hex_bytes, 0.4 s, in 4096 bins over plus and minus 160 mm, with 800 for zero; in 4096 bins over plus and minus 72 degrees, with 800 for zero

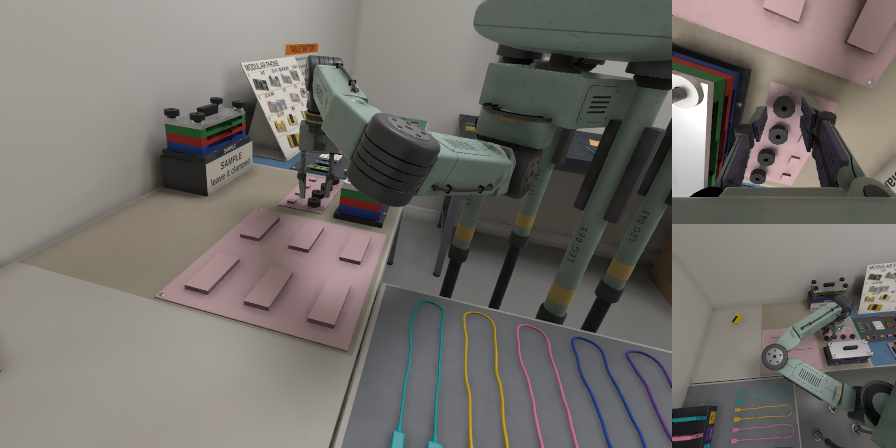R -17 335 813, 0 100 0, -100 0 -4, 43. Base. Camera 381, 4 46 89, 100 -9 0

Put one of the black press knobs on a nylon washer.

7FE7F7901800800800A49800800800
